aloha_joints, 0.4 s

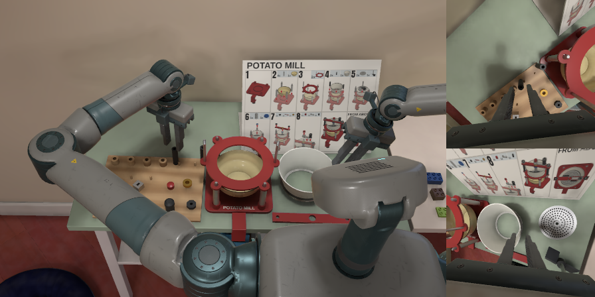R joints 117 37 -125 118 -71 48 -114, 528 -114 109, 0 31 -95, 1 -95 -31, 26. L joints 92 59 -89 103 91 -91 16, 589 377 105, 0 0 -100, -48 -88 0, 34. Torso joints 613. Base. Camera -299 214 1131, 65 1 -76, 3 -100 1
[1.597, 1.024, -1.559, 1.798, 1.589, -1.596, 0.271, 0.27, 2.040, 0.649, -2.182, 2.059, -1.234, 0.837, -1.982, 0.20, 0.613, 0.000, 0.000, 0.000]

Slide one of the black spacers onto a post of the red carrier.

[1.583, 1.022, -1.563, 1.799, 1.579, -1.583, 0.275, 0.27, 2.040, 0.649, -2.182, 2.059, -1.233, 0.837, -1.982, 0.20, 0.613, 0.000, 0.000, 0.000]
